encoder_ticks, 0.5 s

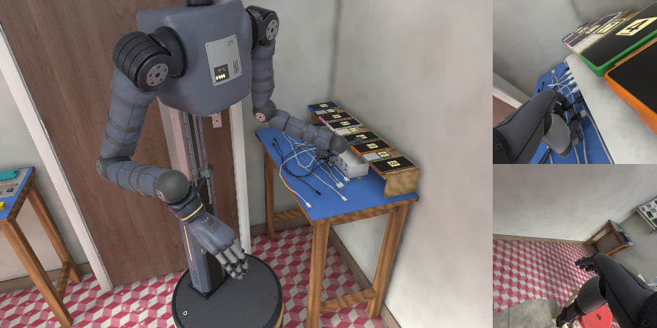R joints -28 13 17 131 29 -71 -14, 340 -300 209, 0 0 -100, 99 17 0, 96, tips 15 -12 123, 21 106 124, 4 106 125, -13 107 122, -28 104 102. L joints -9 10 15 79 -27 -97 131, 228 489 19, -6 18 -98, 79 -60 -15, 2, tips 18 -35 105, 18 -58 108, 7 -45 63, -10 -43 56, -22 -42 51. Torso joints 927. Base. Camera 752 -673 830, -55 64 -54, 78 62 -5
1735,2199,2241,3543,2373,1244,1891,96,15,-12,123,21,106,124,4,106,125,-13,107,122,-28,104,102,1943,2162,2223,2942,1738,946,3535,2,18,-35,105,18,-58,108,7,-45,63,-10,-43,56,-22,-42,51,927,0,0,2048

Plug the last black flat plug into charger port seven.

1734,2199,2241,3544,2373,1244,1891,96,15,-12,123,21,106,124,4,106,125,-13,107,122,-28,104,102,1969,2187,2222,2909,1759,940,3477,0,19,-50,97,21,-43,98,7,-45,63,-10,-43,56,-21,-41,52,927,0,0,2048
